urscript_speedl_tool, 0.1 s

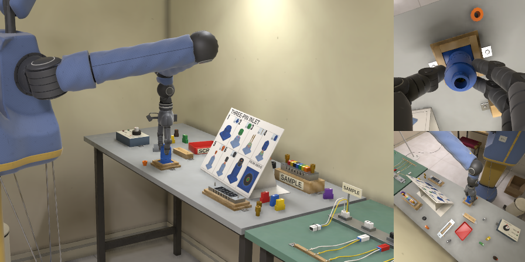R -128 776 2701, 0 100 1, -21 -1 98, 36, tips 0 -30 176, 15 28 177, -15 30 178. Camera 859, 0 25 97, 100 -1 0

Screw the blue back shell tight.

speedl(in_tool([0.000, 0.000, 0.000, 0.00, 0.00, 0.00]), a=5)
rq_move(210)
set_thumb([0.000, -0.139, 0.045])
set_index([0.000, 0.096, 0.025])
set_middle([0.000, 0.120, 0.033])
